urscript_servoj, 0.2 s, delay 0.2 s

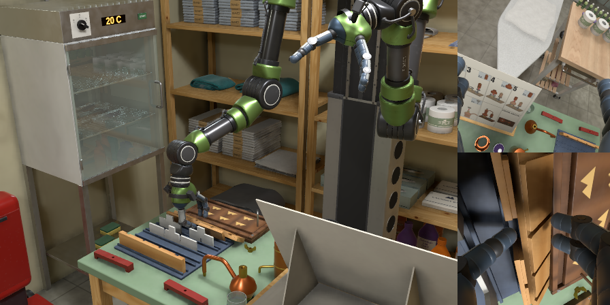R joints 10 6 68 10 -61 163, 439 -270 827, -43 7 -90, -90 -9 42, 34, tips 0 -26 145, 12 25 146, -12 25 146. L joints 16 12 147 46 -92 113, 548 253 1395, 80 10 -59, 31 -91 28, 126, tips 0 75 145, 12 -74 147, -12 -74 147. Torso joints 817. Base. Camera 1467 817 1626, -69 -63 -36, -67 74 -2
servoj([0.1802, 0.1038, 1.1871, 0.1780, -1.0627, 2.8500]) # right
rq_move(187) # right
set_thumb([0.000, -0.026, 0.145]) # right
set_index([0.012, 0.025, 0.146]) # right
set_middle([-0.012, 0.025, 0.146]) # right
servoj([0.2775, 0.2171, 2.5641, 0.7966, -1.5991, 1.9654]) # left
rq_move(0) # left
set_thumb([0.000, 0.075, 0.145]) # left
set_index([0.012, -0.074, 0.147]) # left
set_middle([-0.012, -0.074, 0.147]) # left
set_torso([0.817])
set_base([0.000, 0.000, 0.0000])

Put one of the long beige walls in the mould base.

servoj([0.1872, 0.0754, 1.2120, 0.1803, -1.0581, 2.8417]) # right
